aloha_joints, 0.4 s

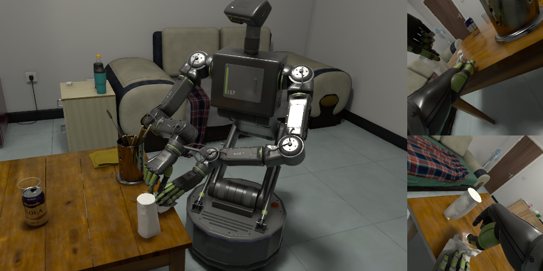R joints 45 18 -52 93 -1 -88 60, 594 -128 657, 21 -14 -97, 94 -25 24, 12, tips 15 28 124, 15 66 126, 7 43 74, -10 40 66, -22 40 59. L joints 53 10 -97 88 0 -53 79, 464 -117 528, 24 -15 -96, -83 48 -28, 29, tips 55 -104 74, 26 -143 97, 5 -153 102, -18 -145 98, -40 -123 85. Torso joints 195. Camera 1427 360 1323, -84 -33 -43, -39 92 5
[0.934, 0.175, -1.692, 1.528, -0.003, -0.929, 1.378, 0.30, 0.055, -0.104, 0.074, 0.026, -0.143, 0.097, 0.005, -0.153, 0.102, -0.018, -0.145, 0.098, -0.040, -0.123, 0.085, 0.793, 0.323, -0.902, 1.621, -0.022, -1.538, 1.042, 0.12, 0.015, 0.028, 0.124, 0.015, 0.066, 0.126, 0.007, 0.043, 0.074, -0.010, 0.040, 0.066, -0.022, 0.040, 0.059, 0.195]

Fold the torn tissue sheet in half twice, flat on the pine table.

[0.934, 0.170, -1.696, 1.512, 0.019, -0.921, 1.368, 0.27, 0.055, -0.104, 0.074, 0.027, -0.143, 0.097, 0.006, -0.148, 0.108, -0.018, -0.145, 0.098, -0.040, -0.123, 0.085, 0.793, 0.322, -0.902, 1.619, -0.021, -1.536, 1.042, 0.13, 0.015, 0.028, 0.125, 0.015, 0.066, 0.126, 0.007, 0.043, 0.074, -0.010, 0.040, 0.066, -0.021, 0.040, 0.059, 0.195]
